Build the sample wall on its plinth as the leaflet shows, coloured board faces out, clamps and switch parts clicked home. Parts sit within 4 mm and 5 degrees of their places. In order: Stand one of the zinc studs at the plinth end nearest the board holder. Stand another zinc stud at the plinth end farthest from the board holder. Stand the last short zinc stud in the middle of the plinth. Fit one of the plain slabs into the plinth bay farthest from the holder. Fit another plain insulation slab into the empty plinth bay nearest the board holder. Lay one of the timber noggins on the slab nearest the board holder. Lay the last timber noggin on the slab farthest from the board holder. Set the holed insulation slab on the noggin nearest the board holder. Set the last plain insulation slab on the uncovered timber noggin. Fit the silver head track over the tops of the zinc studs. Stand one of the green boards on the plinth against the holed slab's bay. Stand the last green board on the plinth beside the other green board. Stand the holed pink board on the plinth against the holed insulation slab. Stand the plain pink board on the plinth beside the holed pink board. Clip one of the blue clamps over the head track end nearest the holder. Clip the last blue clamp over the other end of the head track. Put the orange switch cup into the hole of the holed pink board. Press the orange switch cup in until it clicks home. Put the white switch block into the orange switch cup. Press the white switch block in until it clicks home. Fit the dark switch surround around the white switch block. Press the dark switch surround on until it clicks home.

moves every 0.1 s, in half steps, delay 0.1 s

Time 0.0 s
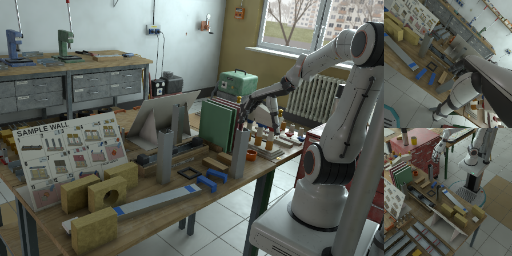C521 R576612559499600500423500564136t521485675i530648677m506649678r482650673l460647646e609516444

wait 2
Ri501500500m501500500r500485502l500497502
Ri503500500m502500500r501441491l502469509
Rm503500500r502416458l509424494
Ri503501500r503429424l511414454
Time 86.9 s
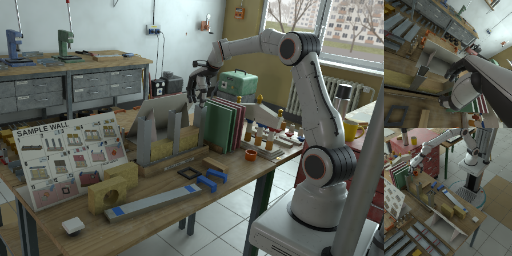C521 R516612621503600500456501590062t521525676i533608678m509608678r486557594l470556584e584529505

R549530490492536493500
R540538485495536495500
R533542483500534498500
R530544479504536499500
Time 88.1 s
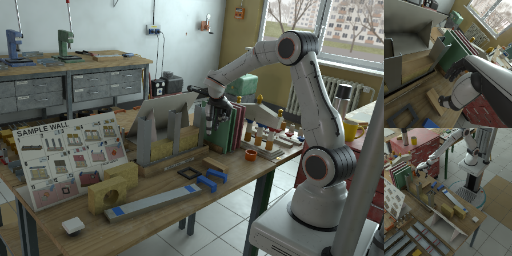C521 R535644611498600499535502593062t521525676i533608678m509608678r486557594l470556584e581529504

R513578493498536498500
R515578493499536496500
R514574491501532496500
R514570491503526497500
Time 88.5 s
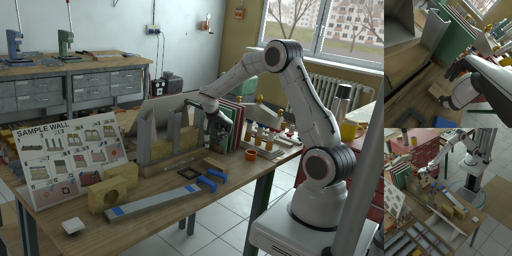C521 R537661610498600498560503580062t521525676i533608678m509608678r486557594l470556584e573538511

R511552494502518498500
R505522497
hold
hold
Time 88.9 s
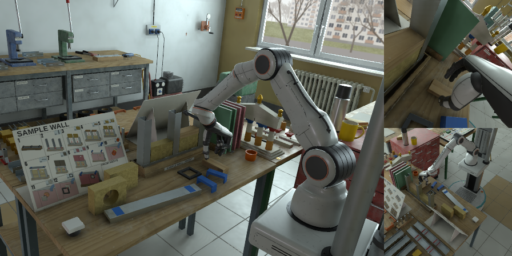C521 R539673609499600499571501571062t521525676i533608678m509608678r486557594l470556584e569544516

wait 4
R502498500
hold
hold
hold
R502516502502500500500
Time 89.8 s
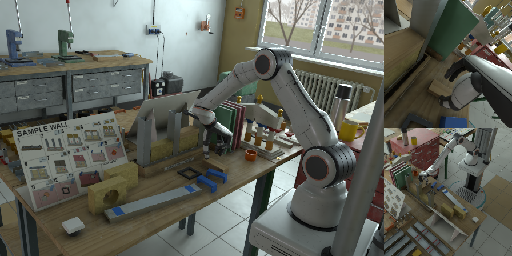C521 R540672609500600499571501571062t521525676i533608678m509608678r486557594l470556584e569544516

R502532502
R502542502
R500538500
R502532498
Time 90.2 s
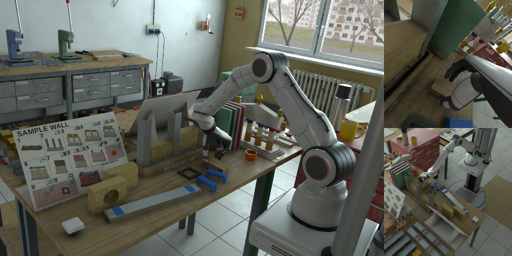C521 R540680609500600500571500571062t521525676i533608678m509608678r486557594l470556584e567547518

R500524498
R500514500
hold
hold
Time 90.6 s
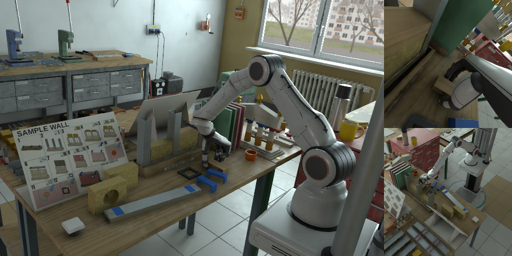C521 R540684609500600500571500571062t521525676i533608678m509608678r486557594l470556584e566550520

hold
R502498498t500503500i500498500m500496499
Rt500505500i500495500m500494499
hold
Rt500504500i500495500m500495500
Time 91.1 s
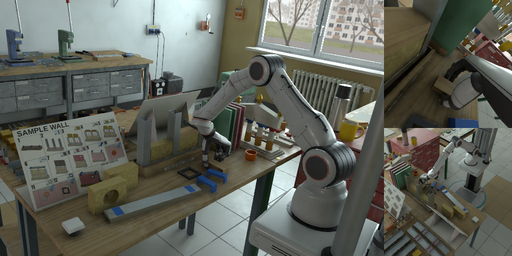C521 R540684609500600500571500571055t521528676i533605678m509604678r486557594l470556584e566550520

Rt500503500i500496500m500496500
Rt500503500i500496500m500496500
Rt500504500i500496500m500496500
Rt500504500i500496500m500496500
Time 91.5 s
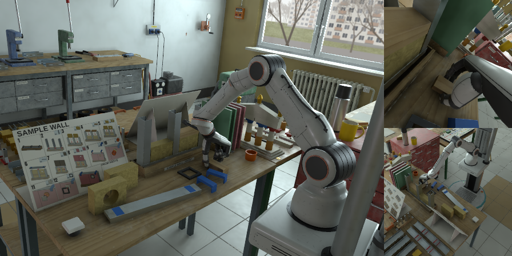C521 R540684609500600500571500571046t521532677i533600678m509599678r486557594l470556584e566550520

Rt500504500i500496500m500500501
Rt500504499i500498499m500498499
Rt501516496i499494498m500493497r500501497l500500497
Rt502527493i499488497m499487495r500500496l501500496
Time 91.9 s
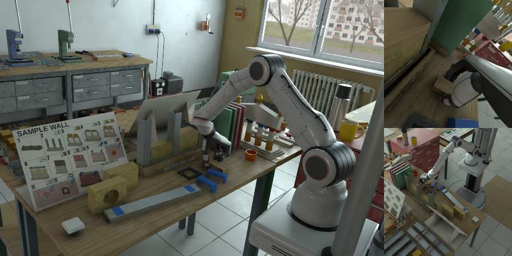C521 R540684609500600500571500571043t521533677i534598678m509598678r486557594l470556584e566550520

R502494500t503530492i498486497m499486495r500500496
R500474498500498502500t503530492i498485497m499485495r500500496l501501496
R497452497500494502500r500500496
R492432493497482503500r500500496l501501497
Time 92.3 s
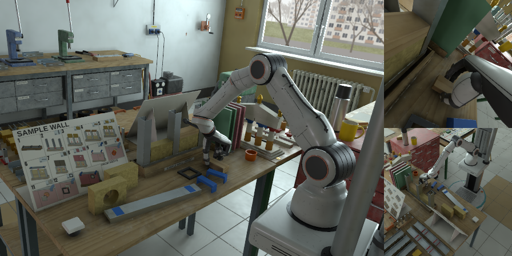C521 R539681609499600500570500572040t521536676i533597678m509597677r486557588l470557579e566549519

R485424489493472504500i499485496r500501496l500501497
R483422485495466505500
R484426483495464505500r499501496l500501497
R486426483497464505500
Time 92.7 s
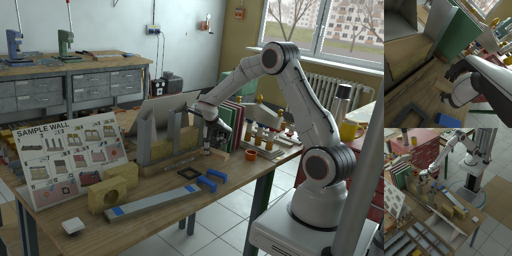C521 R536665606497600496552505585040t521535676i534597678m509597677r486558584l470558576e573538512

R488428482499466504500r499501497l500501497
R488426482500466502500
R486424483502466502500r500502498
R480424482502466502500
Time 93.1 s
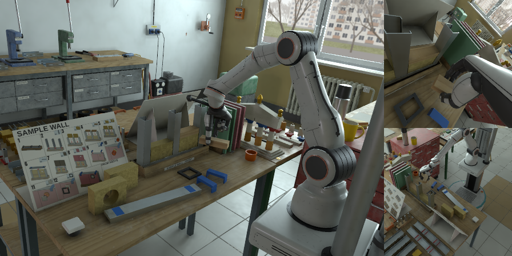C521 R533649603496600496527505596040t521535676i534597678m509597677r486558581l469559573e581528502

R474422483502464500500
R462416486500464498500r499502499
R452416488497466497500
R439424491498466498500
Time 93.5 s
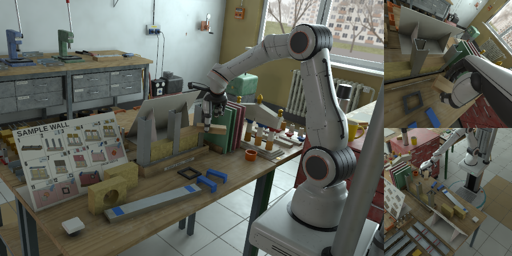C521 R526632600499600496501504600040t521535676i534597678m509597677r486560580l469559572e586523493

R425430495498464498500
R416440499498464500500
R413448502498464502500
R410456501500464502500
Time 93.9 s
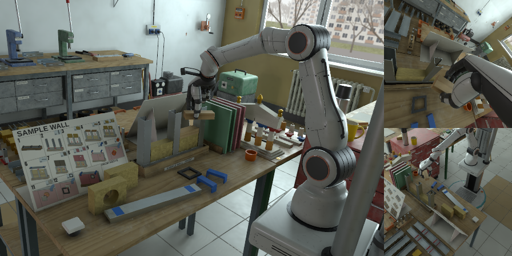C521 R509618599502600495474505596040t521535676i534597678m509597677r485561579l469559572e585523493

R410462501502466502500
R405472498503466503500
R407482497501466506500
R409494495501466506500
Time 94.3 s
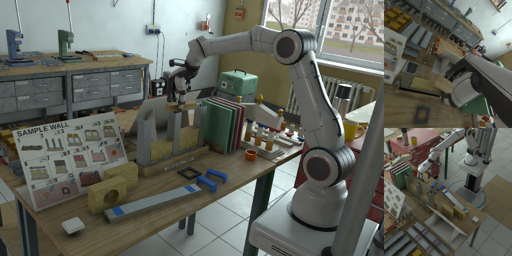C521 R489610599503600497449504586040t521535676i534597678m509597677r485561579l469559572e578527497

R413504494503468505500
R431516494503474505500
R452522494501482506500
R477516497501492504500
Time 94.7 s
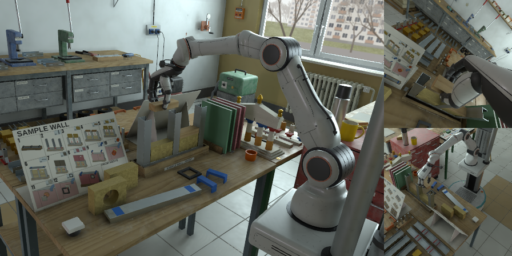C521 R472612598501600499431501572040t521535676i534597678m509597677r485561579l469559572e570534503

hold
R502500500
hold
hold
